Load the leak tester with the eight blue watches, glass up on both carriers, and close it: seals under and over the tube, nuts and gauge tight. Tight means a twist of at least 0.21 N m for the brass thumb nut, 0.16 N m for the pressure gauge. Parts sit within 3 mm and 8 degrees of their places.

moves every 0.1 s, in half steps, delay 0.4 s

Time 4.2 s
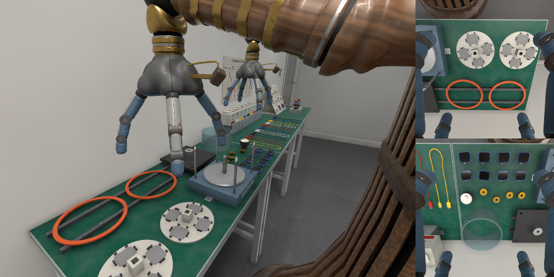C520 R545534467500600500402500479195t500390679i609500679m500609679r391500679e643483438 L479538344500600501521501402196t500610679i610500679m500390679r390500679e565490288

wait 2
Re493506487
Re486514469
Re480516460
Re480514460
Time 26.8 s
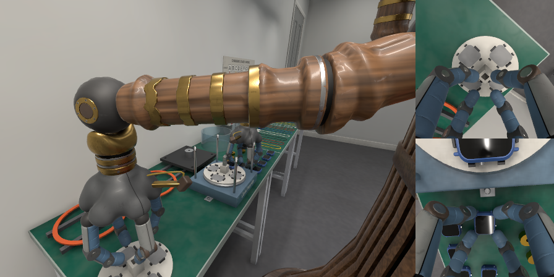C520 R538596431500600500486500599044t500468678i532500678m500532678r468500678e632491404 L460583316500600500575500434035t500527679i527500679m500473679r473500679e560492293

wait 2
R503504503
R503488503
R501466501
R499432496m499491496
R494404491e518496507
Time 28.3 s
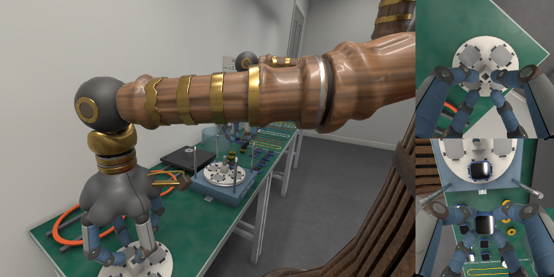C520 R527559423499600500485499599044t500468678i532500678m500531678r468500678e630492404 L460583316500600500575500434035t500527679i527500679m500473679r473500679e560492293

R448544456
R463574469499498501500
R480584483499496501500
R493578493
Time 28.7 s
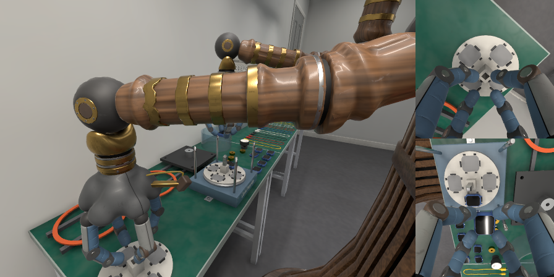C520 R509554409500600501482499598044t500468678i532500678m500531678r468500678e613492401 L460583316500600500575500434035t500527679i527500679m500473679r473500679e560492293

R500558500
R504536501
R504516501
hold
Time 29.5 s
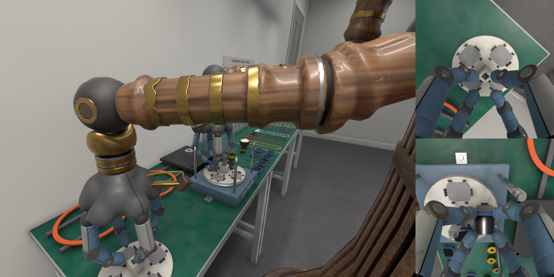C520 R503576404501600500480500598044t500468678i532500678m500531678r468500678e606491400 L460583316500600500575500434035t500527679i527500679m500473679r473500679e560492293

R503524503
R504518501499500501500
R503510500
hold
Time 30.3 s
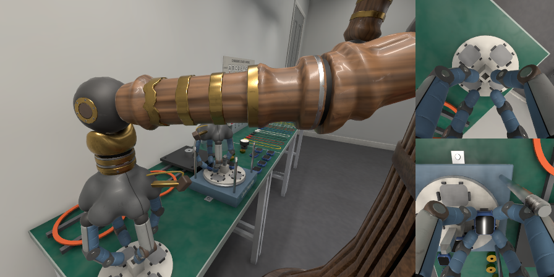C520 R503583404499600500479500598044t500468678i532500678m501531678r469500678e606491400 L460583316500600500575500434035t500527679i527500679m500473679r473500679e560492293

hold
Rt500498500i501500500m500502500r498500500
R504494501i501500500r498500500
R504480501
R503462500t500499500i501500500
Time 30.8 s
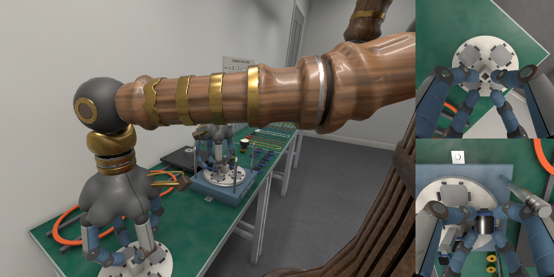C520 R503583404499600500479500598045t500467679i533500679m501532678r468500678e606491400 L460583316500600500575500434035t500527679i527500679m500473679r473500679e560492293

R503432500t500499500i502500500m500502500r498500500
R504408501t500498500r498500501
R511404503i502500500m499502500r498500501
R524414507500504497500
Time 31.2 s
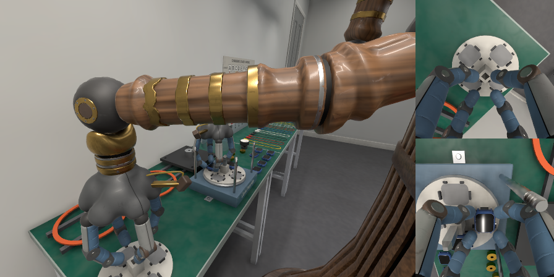C520 R504580405499600500479500598049t500465679i534500679m501534678r466500678e607491400 L460583316500600500575500434035t500527679i527500679m500473679r473500679e560492293

R552444519500520497500r499500500
R579476532499542499500
R602506540499568499500
R611528545499590499500e600496513
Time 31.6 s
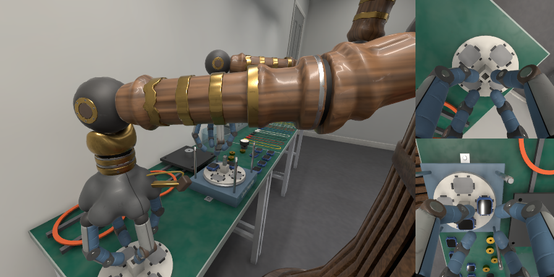C520 R505560405498600500479500598053t500463679i536500679m500536678r464500679e611492401 L460583316500600501575500434035t500527679i527500679m500473679r473500679e560492293

R613540543500600500500
R604546540500602500500
R593560537499600499500
R580572530499592499500
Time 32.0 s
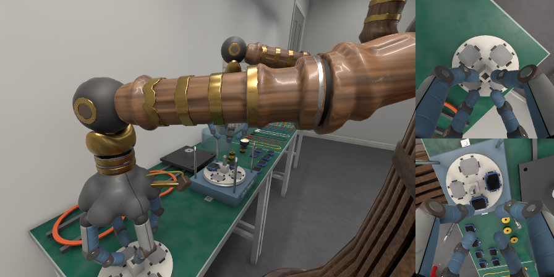C520 R523557412499600500520501598053t500463679i537500679m500536678r463500679e631492403 L460583316500600501575500434035t500527679i527500679m500473679r473500679e560492293

R554580520500574500500
R528580509500552500500e507498490
R511560503501532499500
R503536500501516501500
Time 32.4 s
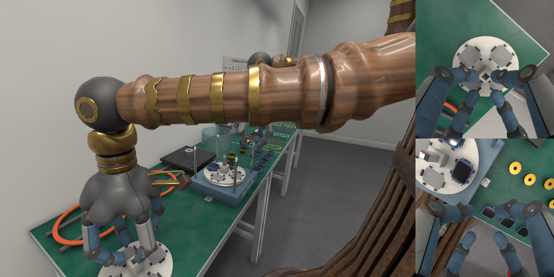C520 R543567420499600499578501562053t500463679i537500679m500536678r463500679e646489401 L460583316500600500575500434035t500527679i527500679m500473679r473500679e560492293

R503514500
R504502499
hold
hold
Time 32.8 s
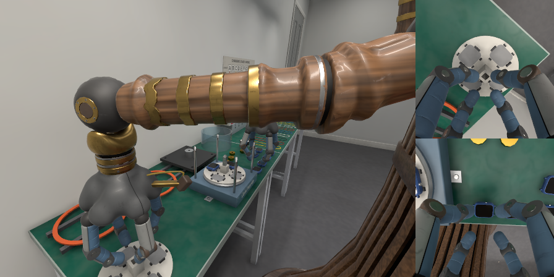C520 R551584423500600500598500522053t500463679i537500679m500536678r463500679e649489398 L460583316500600500575500434035t500527679i527500679m500473679r473500679e560492293

R501514499501500499500
R500528497500500497500
R500536497
R500538497
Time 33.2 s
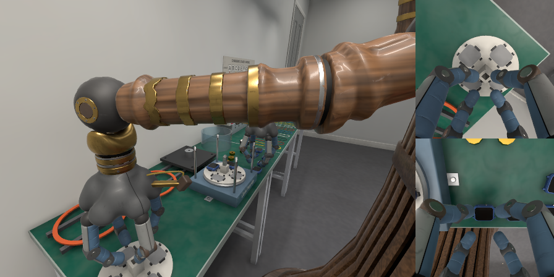C520 R551586423499600500598501521053t500463679i537500679m500536678r463500679e649488398 L460583316500600500575500434035t500527679i527500679m500473679r473500679e560492293

R503530497
R504518499t500502500i498500500m500498500r502500500
R503512500t500508500i492500500m500493500r508500500
R501510501t500511500i488500500m500489500r512500500
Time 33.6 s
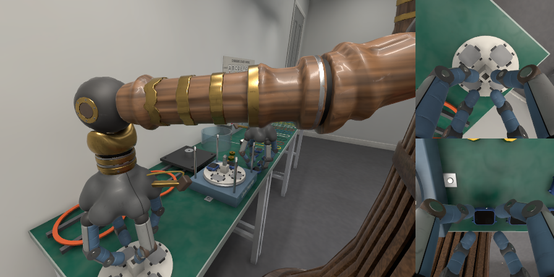C520 R551592423500600500598500521053t500463679i537500679m500536678r463500679e646489398 L460583316500600500575500434035t500527679i527500679m500473679r473500679e560492293

Rt500501499i497499499m500498499r502500499
Rt500503497i493499496m500494496r506500496
R504510499t500506496i489499494m500489494r511500494
Rt500508496i488499495r512500495
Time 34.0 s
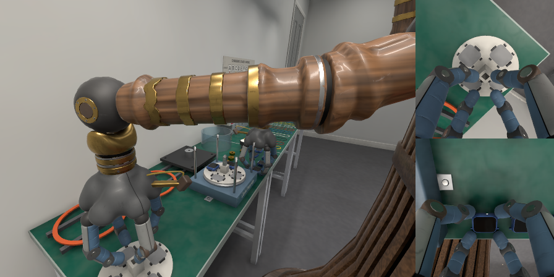C520 R551596423500600500598500521046t500468679i534501679m500533679r467500679e645489398 L460583316500600500575500434035t500527679i527500679m500473679r473500679e560492293

Rt500507497
hold
Ri489500496
hold
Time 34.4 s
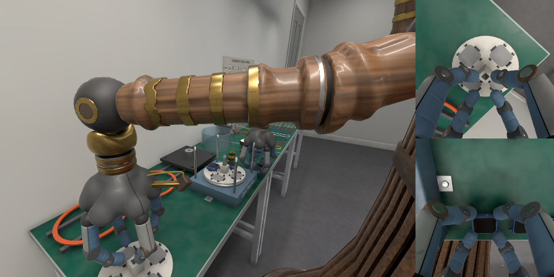C520 R550596423500600500598500521044t500468678i532501678m500532678r468501678e645489398 L460583316500600500575500434035t500527679i527500679m500473679r473500679e560492293

hold
R504502499
R504486499
R504462499501496499500
R501428499500482500500e520494509
R500402497499466499500
R496386496499448499500
R490378490500434500500m501490496r511498496
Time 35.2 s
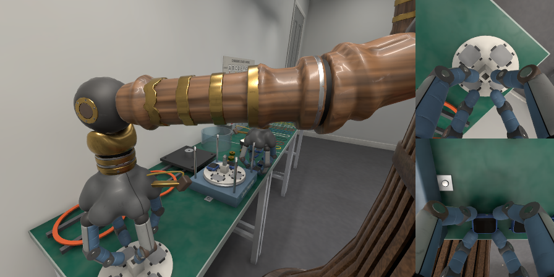C520 R551595423500600500598500521043t500469678i532501678m499532678r468500678e646489398 L460583316500600500575500434035t500527679i527500679m500473679r473500679e560492293

R472380477501424499500
R454392464500416497500e457512528
R432414446500414497500e431516526
R417436433500414497500
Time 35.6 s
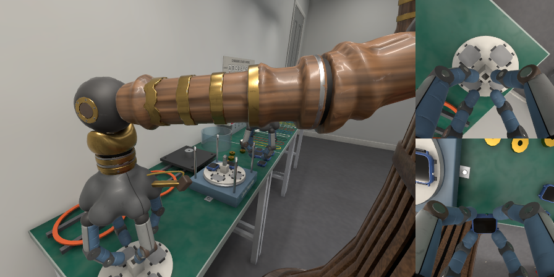C520 R550572422500600500586500551043t500469678i532501678m499531678r468500678e652488400 L460583316500600500575500434035t500527679i527500679m500473679r473500679e560492293

R406460424499418499500
R404484420499428499500
R409510424499442499500
R417536430500454500500
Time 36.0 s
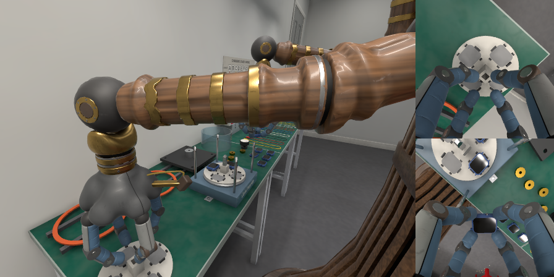C520 R538550412500600501538499592043t500468678i532500678m499531678r468500678e639490405 L460583316500600500575500434035t500527679i527500679m500473679r473500679e560492293

R434566444499474501500
R452590460499492501500
R475596477
R492586491499500504500
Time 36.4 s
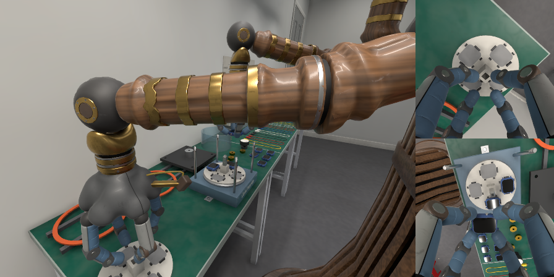C520 R517549396501600501487500599043t500468678i532500678m500531678r468500678e617492401 L460583316500600500575500434035t500527679i527500679m500473679r473500679e560492293

R501562499
R504536501
R504516501
hold
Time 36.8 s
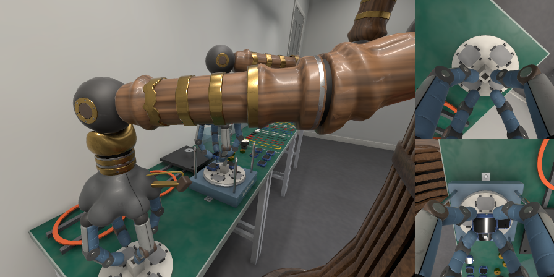C520 R507569388502600501479500598043t500468678i532500678m500531678r468500678e609491399 L460583316500600500575500434035t500527679i527500679m500473679r473500679e560492293

Ri489502495r511498495
hold
R503502503
R503510503
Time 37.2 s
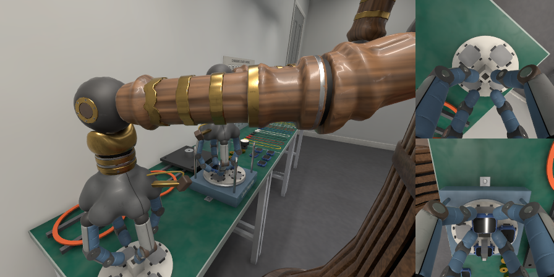C520 R507576387501600500479500598043t500468678i532500678m500531678r468500678e609491399 L460583316500600500575500434035t500527679i527500679m500473679r473500679e560492293

R504518501499502501500
R504522501499504501500
R503524503
R501518501
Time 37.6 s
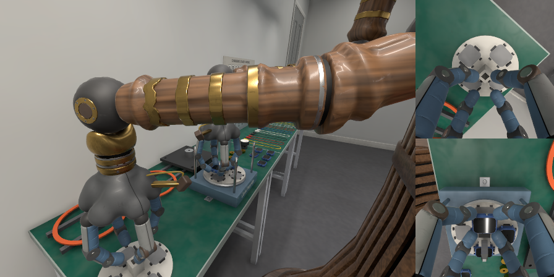C520 R507577388501600500479500598043t500468678i532501678m499531678r468500678e609491399 L460583316500600500575500434035t500527679i527500679m500473679r473500679e560492293

R503510500
hold
hold
hold
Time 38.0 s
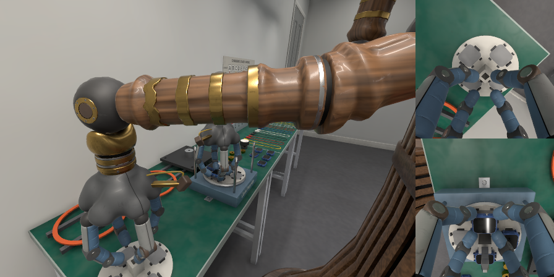C520 R507581388500600500481500598043t500468678i532501678m499531678r468500678e609491399 L460583316500600500575500434035t500527679i527500679m500473679r473500679e560492293

Ri491500496m501492496r510498495
R501498501t500503499i496500498m501496498r505499498
Rt500499500i501500500m500501500r500500501
Rt500499500r499500500
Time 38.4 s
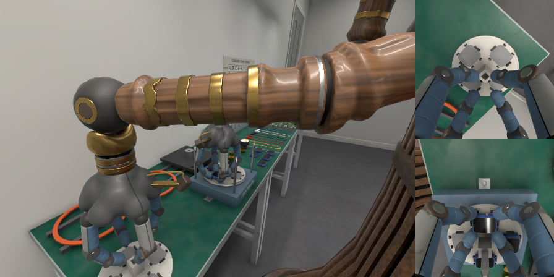C520 R507583388500600500481500598043t500468678i532501678m499531678r468500678e609491399 L460583316500600500575500434035t500527679i527500679m500473679r473500679e560492293

R503496500t500498500i501500500m500502500r498500500
R503494500i501500500m500502500
R503482500
R503464500t500499500i502500500m500502500r499500500
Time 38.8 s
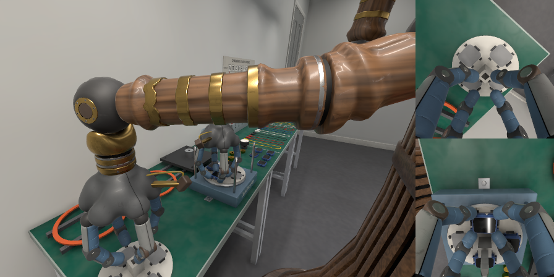C520 R507583388500600500481500598045t500467678i532501678m499532678r467500678e609491399 L460583316500600500575500434035t500527679i527500679m500473679r473500679e560492293

R504432501t500499500i502500500m501502501r498500500
R508406506t500498500m501502501
R520398517i502500501m501502501
R537404531501502499500
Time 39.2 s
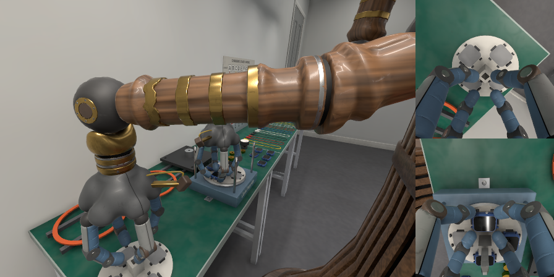C520 R507580388500600500481500598049t500465678i534500678m499534678r466500678e610491399 L460583316500600500575500434035t500527679i527500679m500473679r473500679e560492293

R556428551501514499500
R575458567500526497500
R587490580500546497500e576498520
R593512585501564499500e585494520
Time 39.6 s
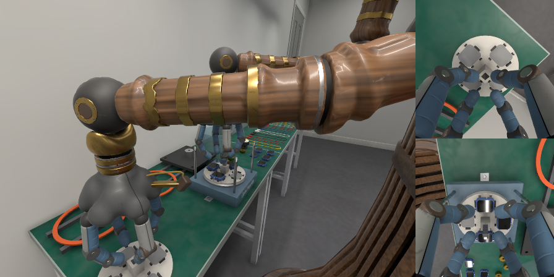C520 R510559390499600500481500598053t500463678i536500679m500536679r464500678e616492400 L460583316500600501575500434035t500527679i527500679m500473679r473500679e560492293

R594528587500576500500
R593538585499586499500
R590544580500588497500
R586552578501588499500
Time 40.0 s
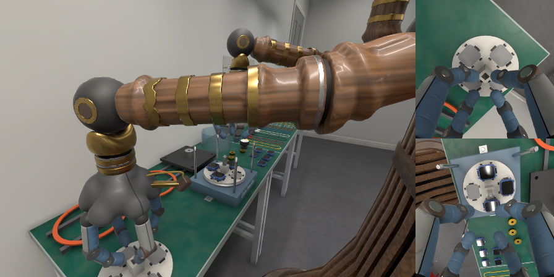C520 R526552406499600500508500600053t500463678i537500679m500536679r464500678e633491404 L460583316500600501575500434035t500527679i527500679m500473679r473500679e560492293

R580566573503582500500e552486479
R570578563501574501500e537490480
R552580544501558501500e516496482
R531576526501540499500e499500487
